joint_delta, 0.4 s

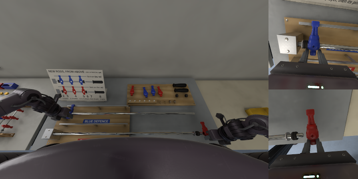R joints 87 115 -122 121 -61 -16 -88, 191 -456 80, -5 0 -100, 1 -100 0, 19. L joints 90 92 -120 108 -61 -9 -76, 320 454 81, 1 0 -100, 0 -100 0, 31. Torso joints 821. Base. Head 0 56. Camera 123 0 712, 56 0 -83, 0 -100 0

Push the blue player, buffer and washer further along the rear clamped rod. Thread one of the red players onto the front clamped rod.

R500501500500500500499492 L504509508508487500500500 B500500500 E500500
